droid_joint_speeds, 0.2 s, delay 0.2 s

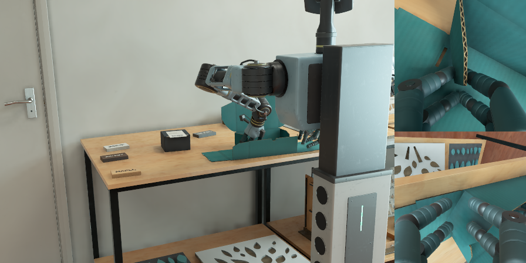R joints 57 76 -85 118 92 -32 -63, 428 -180 48, 29 59 -75, -16 80 57, 19, tips 19 -18 131, 19 18 131, -19 16 131, -19 -18 131. L joints 89 17 -117 94 -124 62 27, 524 38 23, 46 2 -89, 37 -91 17, 0, tips 19 1 129, 19 -12 130, -19 -7 127, -19 3 129. Torso joints 690. Base. Camera -1175 868 545, 92 -32 -23, -33 -94 -3

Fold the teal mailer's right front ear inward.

[-0.01, -0.40, 0.02, 0.03, -0.60, -0.40, 0.69, 0.83, 0.000, 0.000, 0.000, 0.000, 0.002, 0.007, 0.000, 0.000, 0.000, 0.000, 0.000, 0.000, 0.00, 0.02, 0.00, 0.00, 0.00, -0.02, -0.01, 1.00, 0.000, 0.000, 0.000, 0.000, 0.000, 0.000, 0.000, 0.000, 0.000, 0.000, 0.000, 0.000, 0.000, 0.000, -0.001, 0.00]
